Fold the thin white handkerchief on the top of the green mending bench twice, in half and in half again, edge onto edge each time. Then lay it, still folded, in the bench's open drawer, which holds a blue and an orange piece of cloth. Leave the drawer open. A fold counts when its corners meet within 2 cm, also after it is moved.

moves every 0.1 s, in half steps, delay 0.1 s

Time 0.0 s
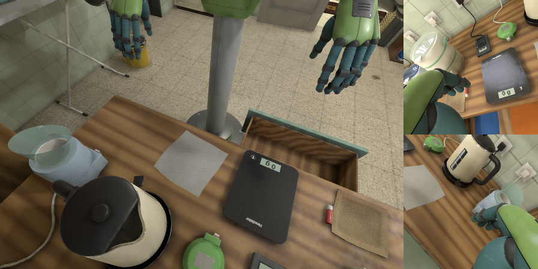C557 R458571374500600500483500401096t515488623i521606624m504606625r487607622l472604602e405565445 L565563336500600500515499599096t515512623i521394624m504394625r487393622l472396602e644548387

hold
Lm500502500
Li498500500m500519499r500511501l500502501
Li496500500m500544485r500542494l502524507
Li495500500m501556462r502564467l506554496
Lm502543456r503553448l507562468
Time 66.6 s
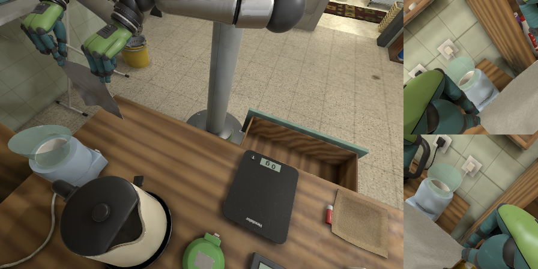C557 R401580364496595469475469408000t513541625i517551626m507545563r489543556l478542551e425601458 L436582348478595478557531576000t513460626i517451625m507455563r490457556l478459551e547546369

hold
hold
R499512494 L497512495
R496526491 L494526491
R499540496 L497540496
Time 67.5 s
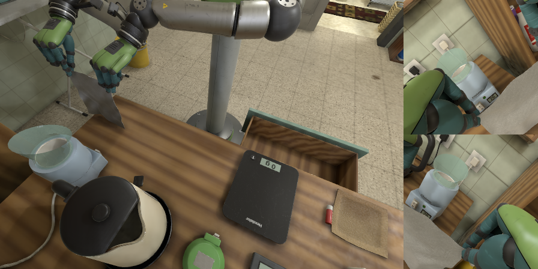C557 R402591366496594467475468409000t513541625i517551626m507545563r489543556l478542551e430608468 L437593350477595477557532576000t513461626i517452625m507455563r490457556l478459551e549554369

R524536546494500501500e537532558 L524538546496500501500
R522538546496500501500e539530559 L522538546495500503500
R522538546496500501500 L522538544
R522538544494500501500 L524538544496498503500
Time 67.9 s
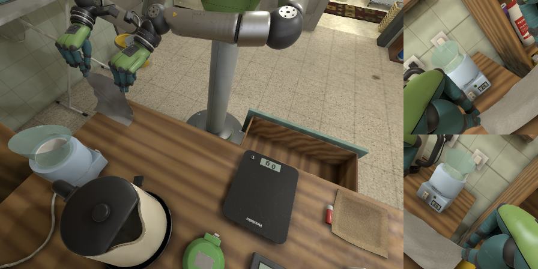C557 R407599376495593464475464410000t513541625i517551626m507545563r489543556l478542551e438614481 L442601360474593473556537574000t513461626i517452625m507455563r490457556l478459551e552560370

R522538544495500503500 L524540546495500503500
R522536544496500501500 L522538544
R522536544498500500500 L522538544498500500500e506524507
R522534544498500500500 L520536545e502520508
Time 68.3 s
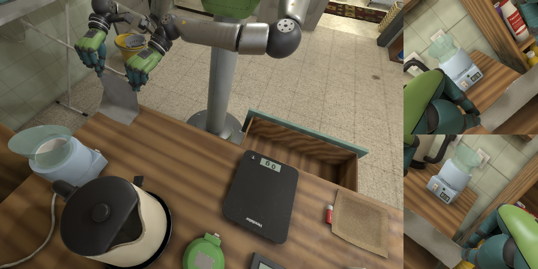C557 R412608386494592460476460412000t513541625i517551626m507545563r489543556l478542551e447618495 L447609370473592471555540573000t513461626i517452625m507455563r490457556l478459551e554567371

R522534546 L522534544e502524510
R518530539 L518530539e502522510
R515524532 L515524532e502518508
R511520524 L511520524e501514506
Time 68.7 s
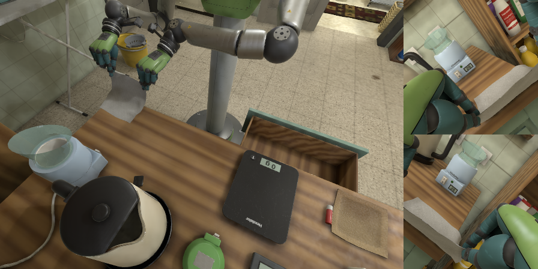C557 R416614395494591459476459412000t513541625i517551626m507545563r489543556l478542551e455618507 L451616379472591470555540573000t513461626i517452625m507455563r490457556l478459551e555572373

R508514517 L508514517
R504506507 L504506507
hold
hold
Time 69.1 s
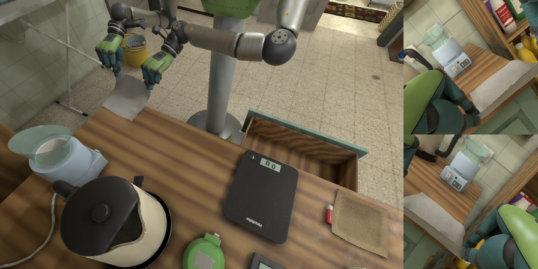C557 R418617398494591460476459412000t513541625i517551626m507545563r489543556l478542551e457617510 L452618382472592471555540573000t513461626i517452625m507455563r490457556l478459551e555573374

R505500503 L503500504
R508500507 L508500507
R510500510 L510502510
R510500510 L513502512
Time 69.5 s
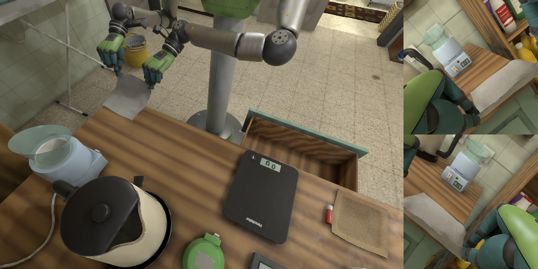C557 R419617400494591460476459412000t513541625i517551626m507545563r489543556l478542551e458617511 L454619384472592471555540573000t513461626i517452625m507455563r490457556l478459551e556573374

R510500510 L510500510
R508500509 L508500507
L505500503
hold
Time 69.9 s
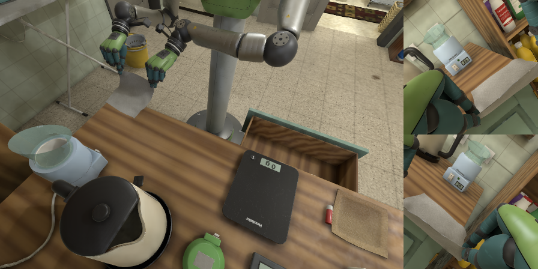C557 R421617401494591460476459412000t513541625i517551626m507545563r489543556l478542551e459617513 L456619385473592471555540573000t513461626i517452625m507455563r490457556l478459551e557574374

R502500500
hold
hold
hold
R494494489506500499500 L494492491504500497500
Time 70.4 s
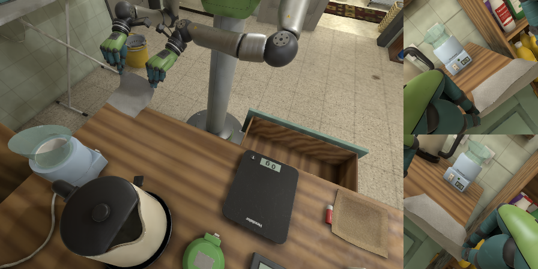C557 R421617401494591460476459412000t513541625i517551626m507545563r489543556l478542551e459617513 L456619385473592471555540573000t513461626i517452625m507455563r490457556l478459551e557574374

R487488476514500497500 L487486478511500492500
R482484463521500494500 L480484461518500486500e491468488
R478482454527502492500e431498404 L474482452523502483500e487462486
R476488454533502491500e430488398 L474486452527502482500e484466491
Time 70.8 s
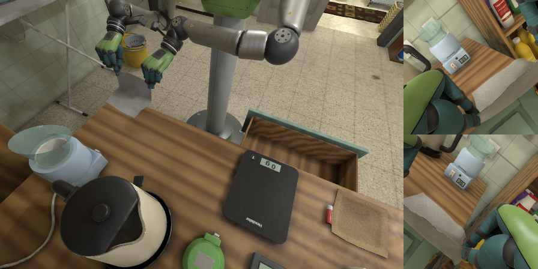C557 R418614396497596471475471408000t513541625i517551626m507545563r489543556l478542551e448617498 L452616379480596480558528577000t513460626i517451625m507455563r490457556l478459551e555568372

R477494458535500491500 L476492456528500480500
R477500458537500490500 L475498458530502477500
R478506456537502490500 L474504456530502477500
R478512456535502491500 L474510454528502480500
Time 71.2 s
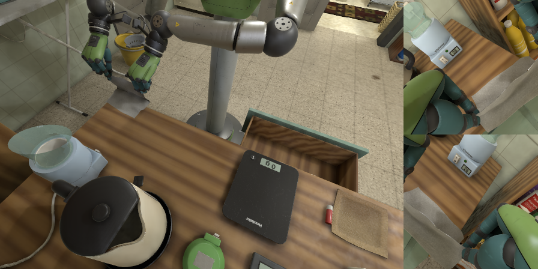C557 R414613388503600493473495404000t513542625i517551626m507545563r489543556l478542551e437614482 L448615372494600498561505579000t513460626i517451625m507455563r490457556l478459551e551564371

R479516457533500491500 L475516458528502480500
R477524458535500491500 L474526456528500480500
R477534458533502491500 L474534456526500480500
R483536467527502492500 L480536465521502483500
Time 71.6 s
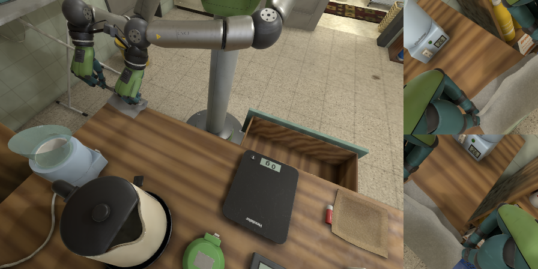C557 R408618379512596523472526407000t513542625i517551626m507545563r489543556l478542551e428604460 L443620362513596523560474576000t512460626i517451625m507455563r490457556l478459551e535561379

R489532478520500496500 L487534478514502489500
R495526487512500498500 L493528485509500492500
R496520493508500498500 L496522491507498494500
R497510496504500499500 L499512494
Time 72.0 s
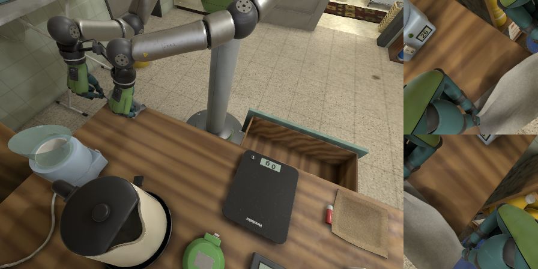C557 R406625375516592536473539412000t513542625i517551626m507545563r489543556l478542551e427600453 L440626358521592534558460571000t512460626i517451625m507455563r490457556l478459551e523559388

L502506498500500498500
R500502500 L502504498
hold
hold
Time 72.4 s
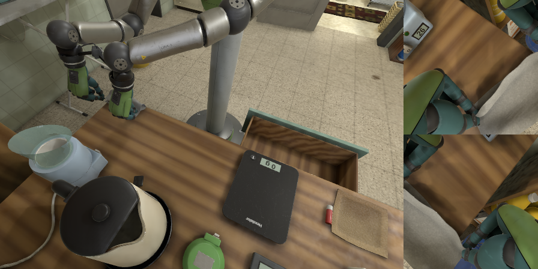C557 R406626375516591537473540413000t513542625i517551626m507545563r489543556l478542551e427600453 L440627358522591535557459571000t512460626i517452625m507455563r490457556l478459551e522559389

hold
L505502503
R500500500 L508502509
L508504509
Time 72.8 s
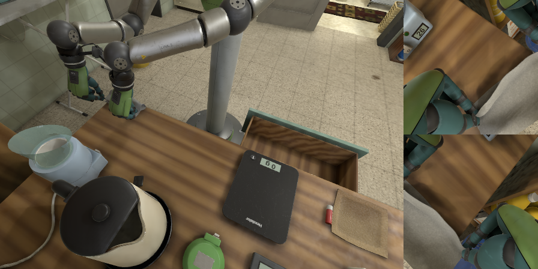C557 R406626375516591537473540413000t513542625i517551626m507545563r489543556l478542551e427600453 L441627358522591535557459571000t512460626i517451625m507455563r490457556l478459551e524560388

L506502509
R500502500 L504500509
R500504500 L504498507
L503496504
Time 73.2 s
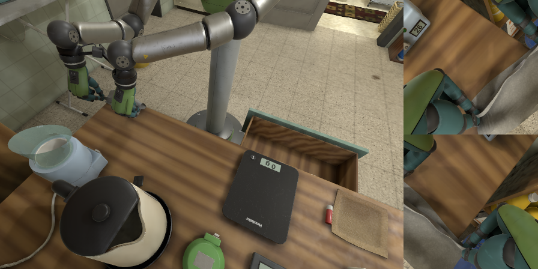C557 R406626375516591537473540413000t513542625i517551626m507545563r489543556l478542551e427601453 L441627360522591534557459571000t512460626i517451625m507455563r490457556l478459551e526561386

L502494500
R500498498t502508497i501492497m500500502r500499502l500499501 L500494498t504489496i501506497m500501502r500501502l501501501
R499498496t502498499i499504500m500499506r500498505l501499503 L498496498t503500498i499496500m500502507r500501504l501501504
R497498495t502491500i499512501m500497509r501496507l501498507 L497496496t503507499i498488501m500500508r501503507l500501505
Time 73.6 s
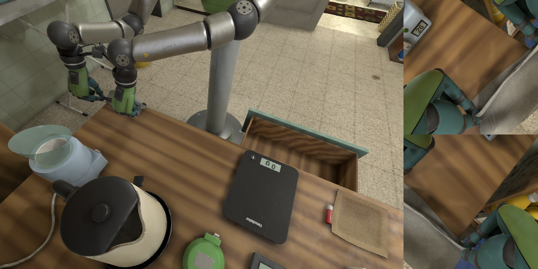C557 R406626374516591537473540413000t513541624i516553626m507544565r490542558l478541552e427600453 L442626360522591534557459571000t512460625i517450625m507456565r490458558l478459553e527561386

R497498496t502490500i499509499m500499508r500498508l501498506 L499496496t503509499i498488500m500500506r500502507l500501504
R500498498t501491500i499508499m500499504 L500498498t503509500i499489500m499500505r500501505
R500498500t500496500i499502499m500500502l500499502 L500498498t501504500i500496500m499500502r500499503l500500502
R500488498t500499500m500501502l500500502 L498488498m500500502r500500502l501500502
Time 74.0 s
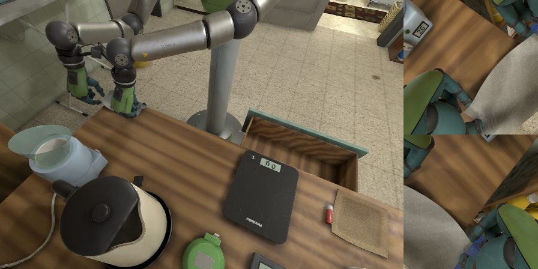C557 R406625374516591537473540413006t515531624i515562625m507543573r490540565l478539558e427600452 L441626360522591534557459571007t516469624i516438625m506456573r490460565l478460557e526560386

R498478498t500501500r500500501 L500478498m500501501
R499472506490500502500i500499500 L505474503493500506500t499499500m500501501e532492469
R499472515481498506500 L512476508484498512500l500500501
R498478519473498508500 L517482511477498517500
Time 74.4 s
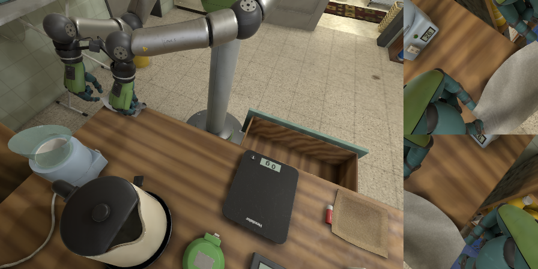C557 R405620375514594531473533410005t515532624i515562625m507544574r490540566l478539560e426601455 L442621360518594529558466574006t515468624i516438625m506457574r490460566l479460559e532559380

R498486521469498509500 L515488515475498519500l500501501
R497488525467498509500 L518492517474496520500
R497486525469498509500 L518492517475496519500
R498490519475498505500 L515496513479498517500
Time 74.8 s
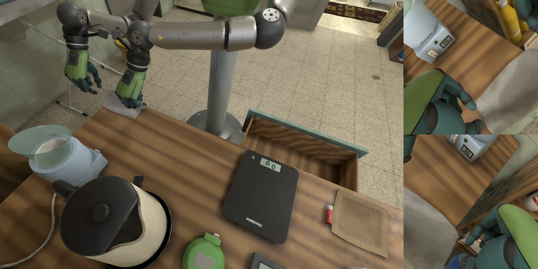C557 R404617379506600508473509404005t515532624i515561625m507544574r490540566l478539560e429607469 L445618362502599510560491580006t515468624i516438625m506457574r490460566l479461560e545561373

R499494515480498504500 L510498510486500511500
L505498505493500506500
R500498502
R500500498500500500500
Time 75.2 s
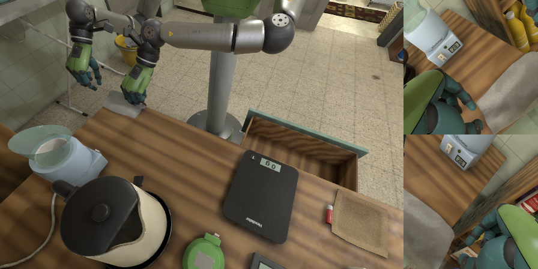C557 R404616380504600499474500404005t515532624i515561625m507544574r490540566l478539560e430609474 L446618363496600503560500580006t515468624i516438625m506457574r490460566l479461560e549563372

hold
R500502502498500500500
R501504504490500502500 L498502498
R500506508478500505500t500496500i499504500e530522535 L493504497
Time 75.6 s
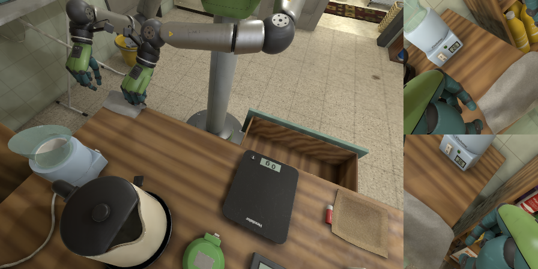C557 R404616380504600496474497404005t515532624i515561625m507544574r490540566l478539560e431610476 L446618363497600503560500580006t515468624i516438625m506457574r490460566l479461560e549563372

R497512513465500509500t500490500i499510500 L491506496
R495516517457500511500t500486500i500515500 L489508494
R496518519451500512500 L486510493
R496520519450500513500t500493500 L486510493
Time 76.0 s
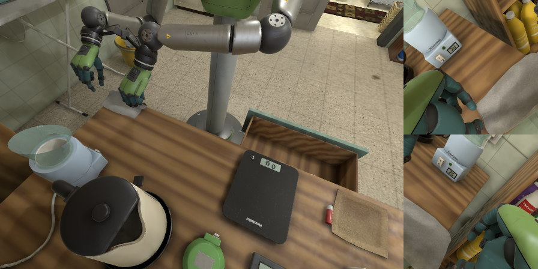C557 R403619383496594466476466409024t515520624i515574625m507544574r490540566l478539560e443616491 L444620362497600503560500580006t515468624i516438625m506457574r490460566l479461560e546563373

R497524517451502512500i500502500 L490510492
R499526513453502512500 L491510494
R500522508463500510500 L491508498
R499516506475500507500 L496508499
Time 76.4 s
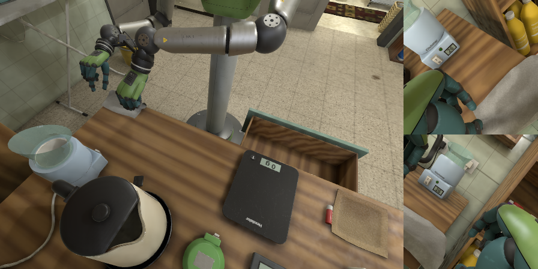C557 R402623384488577438480437425028t515517624i515577625m507544574r490540566l478539560e451617505 L442622361497600503560500580006t515468624i516438625m506457574r490460566l479461560e544564375

R501512504481500506500 L498506500e498496500
R502508502480500504500e476482532 L500506500
R504508501480498504500e463476530 L498506500
R498516502484500503500e480486521 L498506500
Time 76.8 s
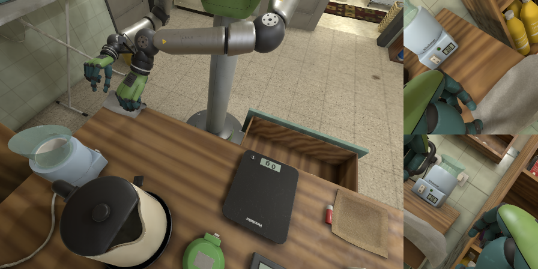C557 R403625385486566427483425436028t515517624i515577625m507544574r490540566l478539560e446613513 L441623361497600503560500580006t515468624i516438625m506457574r490460566l479461560e544564375

R495520505486502503500e544520487 L498506500
R500514502481502506500e597544455 L500506500
R504510501477500507500e604542441 L500506502
R502512502479500506500e586530441 L500506502
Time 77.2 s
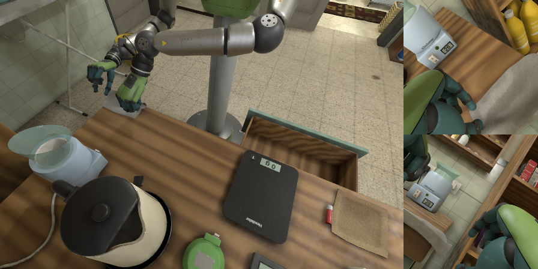C557 R403629385483556419485417446028t515517624i515577625m507544574r490540566l478539560e461619506 L441624361497600503560500580006t515468624i516438625m506457574r490460566l479461560e543564375

R500514502479500506500e566520445 L500508502
R502518502477500507500e555514443 L500508502
R502514502481500506500e538508455 L498506502
Re516504478
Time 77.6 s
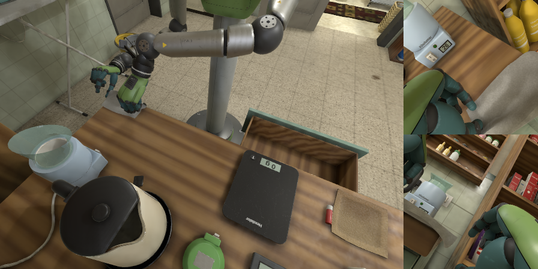C557 R403631385481541411489409460028t515517624i515577625m507544574r490540566l478539560e473623494 L441626361497600503560500580006t515468624i516438625m506457574r490460566l479461560e543565376

R498500500498500500500
R500500500 L500500500
hold
L500504500
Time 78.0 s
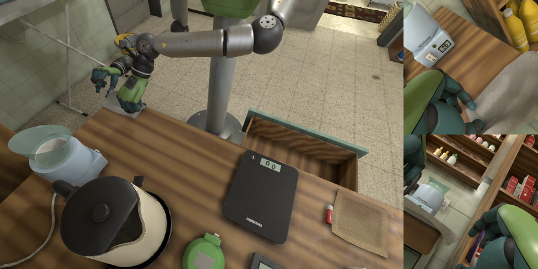C557 R403631385481540411489409461028t515517624i515577625m507544574r490540566l478539560e473623493 L441626361497600503560500580006t515468624i516438625m506457574r490460566l479461560e543565376

L500508502
L500510502
hold
L500502500
